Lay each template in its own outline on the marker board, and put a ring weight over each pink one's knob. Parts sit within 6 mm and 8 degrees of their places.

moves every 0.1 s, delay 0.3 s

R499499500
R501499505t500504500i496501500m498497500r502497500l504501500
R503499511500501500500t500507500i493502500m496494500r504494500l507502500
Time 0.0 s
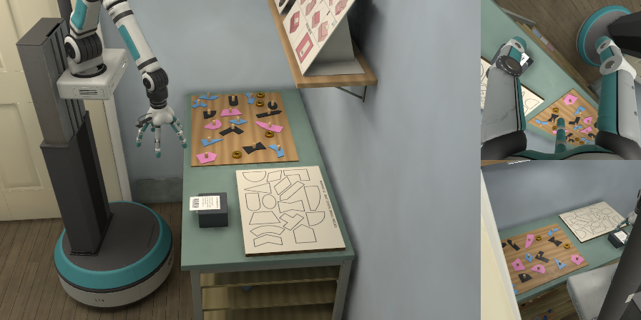C537 R424765637500600500507500600158t500410647i585472647m553573647r447573647l415472647e374627685

R507499520500503500500t500510500i491503500m494492500r506492500l509503500
R510500528500504500500t500510500i490503500m494492500r506492500l510503500
R513500537500504500500t500509500i490503500m494491500r506491500l510503500
R516499544500504499500t500506500i490504500m494491500r506491500l510504500
R517499548500504499500t500505500i490504500m494491500r506491500l510504500
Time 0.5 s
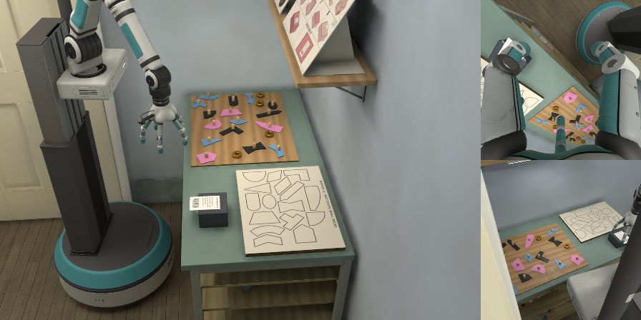C537 R426765643500600500510500600146t500419647i577475647m548566647r452566647l423475647e374627687

R517499549500504500500t500505500i490504500m493491500r507491500l510504500
R518499549501504500500t500507500i490503500m493491500r507491500l510503500
R518499549501504500500t500508500i489503500m493491500r507491500l511503500
R518499549501504500500t500508500i489503500m493491500r507491500l511503500
R518499549501504499500t500508500i489503500m493491500r507491500l511503500
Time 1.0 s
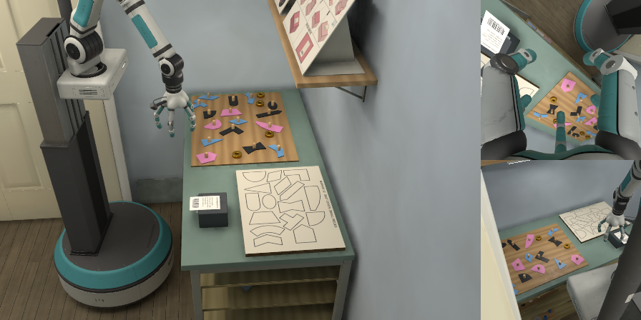C537 R435765667500600499517501599118t500429647i562480647m538552647r462552647l438480647e376625696

R517500548501504499500t500509500i489504500m493491500r507491500l511504500
R517500548501505500500t500509500i489504500m493490500r507490500l511504500
R518499548501505500500t500509500i489504500m493490500r507490500l511504500
R518499548501504500500t500509500i488504500m493490500r507490500l511504500
R517502548501504500500t500510500i488504500m493490500r507490500l512504500
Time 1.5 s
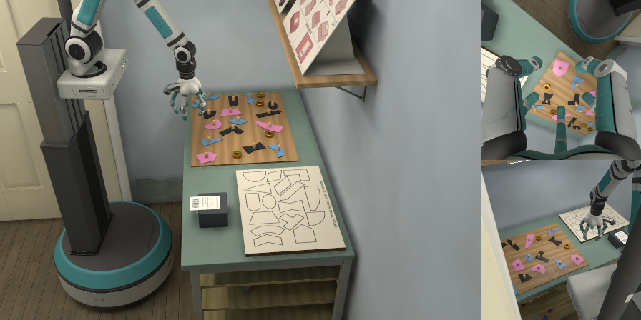C537 R445765694500600499525501597087t500442647i547485647m528539647r472539647l453485647e380625706

R517506548501504499500t500511500i494502500m496495500r504495500l506502500
R516510543500504499500t500512499i495502499m497496499r503496499l506502499
R514515537500504499500t500512499
R510518528501503500500t500502499i496501499m498497499r502497499l503501499
R507517520501502500500t500503498i491502497m495493497r505493497l508502497
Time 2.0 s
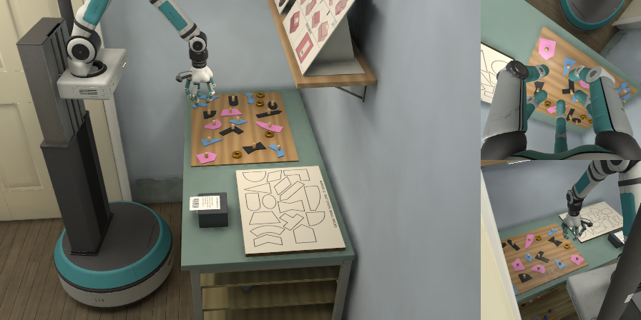C537 R455767720500600500533501594057t500458647i532490647m519527647r481527647l468490647e386628716

R504512511t500501500i499500500m500499500r500499500l501500500
R500505504501501499500t500503501m501501501r499501501
hold
hold
Rt500504499i494502498m496494498r504494498l506502498
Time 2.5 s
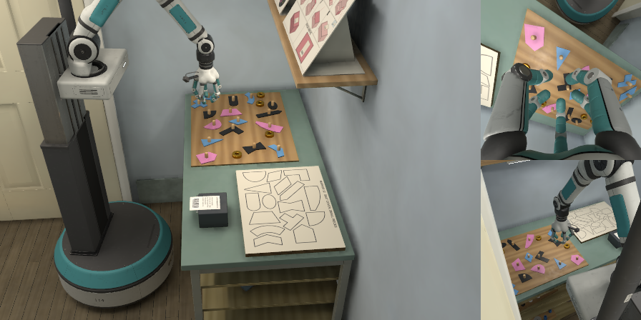C537 R460775732499600499537501593045t500465646i526491645m516523645r483523645l473491645e395634722

Rt500502500i501500500m500501500r500501500l499500500
Rm501501500r499501500
R499498498
Rl498499501
hold
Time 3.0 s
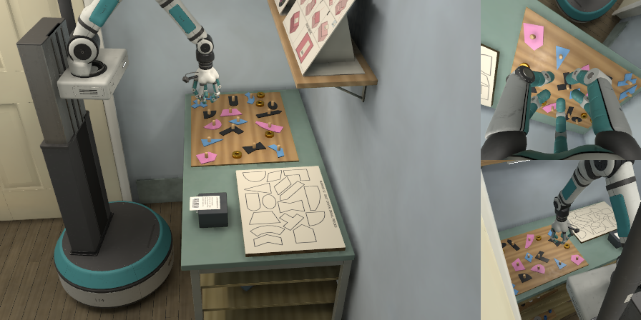C537 R460775732500600500537500593042t500469646i527491645m516523646r484523646l473491645e395634722

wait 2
R498502499e500504500
R498508499e500510500
R499515499e501516500
R499520499e502521501
R499524499e503524501
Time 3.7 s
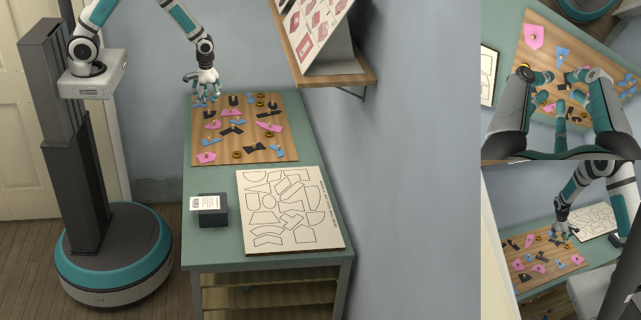C537 R460775732500600500537500593046t500469647i529491646m518525646r482525646l470490647e395634722

R499525499e503525501
R499522499500500500500e502523501
R499520499e501521500
R499520499e501521500
R499519499e500521500
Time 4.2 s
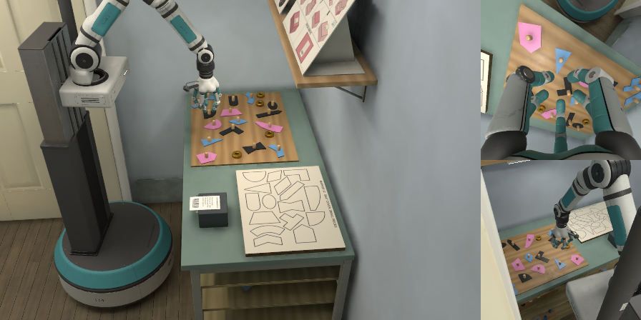C537 R460787732500600500537500593046t500469647i529491646m518525646r482525646l470490647e396645722

R499518499e499521500
R499520499e500522500
R499521499e501522500
R499520500e501521500
R499519500e501521500
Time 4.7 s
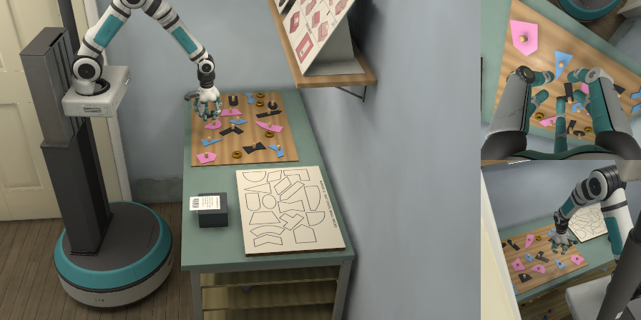C537 R460798732500600500537500593046t500469647i529491646m518525646r482525646l470490647e396656722

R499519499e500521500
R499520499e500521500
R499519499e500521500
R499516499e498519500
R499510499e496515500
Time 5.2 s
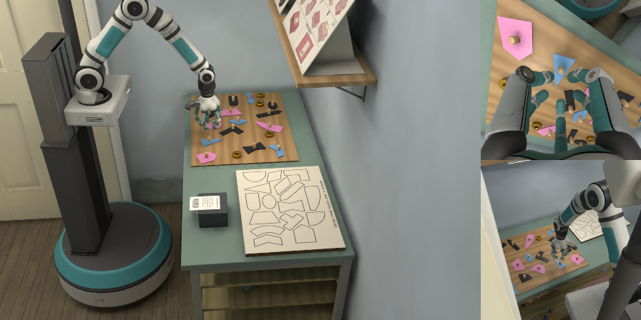C537 R460810732500600500537500593046t500469647i529491646m518525646r482525646l470490647e396668722

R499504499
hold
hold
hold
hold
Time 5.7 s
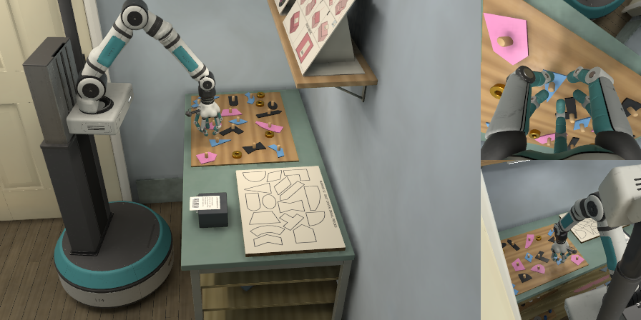C537 R460817732500600500537500593046t500469647i529491646m518525646r482525646l470490647e395676722

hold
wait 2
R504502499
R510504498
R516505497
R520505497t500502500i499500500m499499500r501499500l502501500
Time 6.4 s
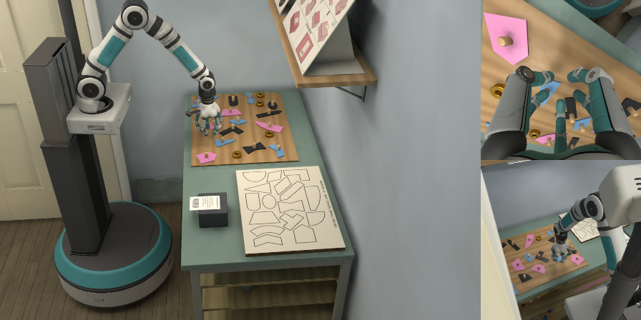C537 R460817732500600500537500593046t500469647i529491646m518525646r482525646l470490647e395676722

R522505497t500505500i496501500m497496500r503496500l505502500
R522504497t500505500
R518504497t500505500m497496500r503496500l505502500
R512506497t500505500i496501500m497496500r503496500l505502500
R506513498t500505500m497496500r503496500l505502500
